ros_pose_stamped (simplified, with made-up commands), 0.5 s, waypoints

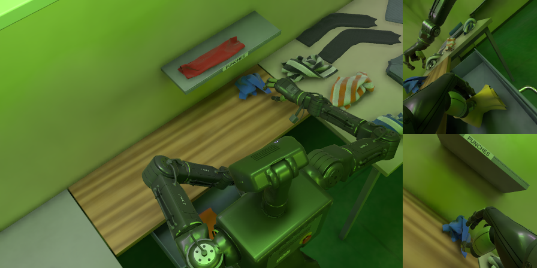R 503 -469 892, 65 9 -75, 75 10 66, 36, tips 15 21 125, 23 72 126, 6 72 125, -10 40 66, -21 39 59. L 289 -191 768, 0 -17 -99, 1 99 -17, 1, tips 15 -37 124, 25 -54 126, 5 -53 125, -10 -43 56, -22 -42 51. Base. Camera -325 439 2433, 46 -31 -83, -62 -79 -5
right_pose: {position: {x: 0.5032, y: -0.4689, z: 0.8919}, orientation: {x: 0.617, y: 0.704, z: 0.265, w: 0.231}}
right_gripper: {position: 0.0362}
right_thumb: {thumb_x: 0.0150, thumb_y: 0.0211, thumb_z: 0.1247}
right_index: {index_x: 0.0233, index_y: 0.0723, index_z: 0.1259}
right_middle: {middle_x: 0.0065, middle_y: 0.0724, middle_z: 0.1253}
right_ring: {ring_x: -0.0099, ring_y: 0.0404, ring_z: 0.0659}
right_little: {little_x: -0.0214, little_y: 0.0390, little_z: 0.0594}
left_pose: {position: {x: 0.2891, y: -0.1906, z: 0.7676}, orientation: {x: 0.004, y: 0.997, z: -0.083, w: 0.002}}
left_gripper: {position: 0.0014}
left_thumb: {thumb_x: 0.0154, thumb_y: -0.0367, thumb_z: 0.1239}
left_index: {index_x: 0.0247, index_y: -0.0537, index_z: 0.1256}
left_middle: {middle_x: 0.0049, middle_y: -0.0526, middle_z: 0.1249}
left_ring: {ring_x: -0.0101, ring_y: -0.0429, ring_z: 0.0560}
left_little: {little_x: -0.0219, little_y: -0.0417, little_z: 0.0511}
base: {forward: 0.0000, left: 0.0000, turn_left: 0.000}

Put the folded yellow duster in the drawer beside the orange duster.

right_pose: {position: {x: 0.5030, y: -0.4691, z: 0.8915}, orientation: {x: 0.617, y: 0.704, z: 0.265, w: 0.231}}
right_gripper: {position: 0.0364}
right_thumb: {thumb_x: 0.0152, thumb_y: 0.0210, thumb_z: 0.1247}
right_ring: {ring_x: -0.0099, ring_y: 0.0404, ring_z: 0.0661}
right_little: {little_x: -0.0208, little_y: 0.0391, little_z: 0.0591}
left_pose: {position: {x: 0.2895, y: -0.1211, z: 0.7226}, orientation: {x: 0.004, y: 0.990, z: -0.138, w: 0.000}}
left_gripper: {position: 0.0002}
left_thumb: {thumb_x: 0.0174, thumb_y: -0.0554, thumb_z: 0.1167}
left_index: {index_x: 0.0215, index_y: -0.0434, index_z: 0.1212}
left_middle: {middle_x: 0.0054, middle_y: -0.0441, middle_z: 0.1208}
left_ring: {ring_x: -0.0107, ring_y: -0.0425, ring_z: 0.0564}
left_little: {little_x: -0.0215, little_y: -0.0417, little_z: 0.0511}
